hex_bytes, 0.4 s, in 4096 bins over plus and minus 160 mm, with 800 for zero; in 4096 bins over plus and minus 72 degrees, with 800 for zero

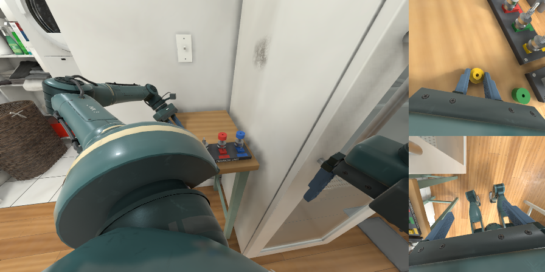R 205 211 72, 0 100 0, 43 0 -90, 110. L -121 360 548, 60 77 -24, -37 0 -93, 30. Base. Head 65 36. Camera 379, 0 59 81, 100 0 0

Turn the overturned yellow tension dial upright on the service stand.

80080080080080080000085080279B8077A2805CCB800800800800800
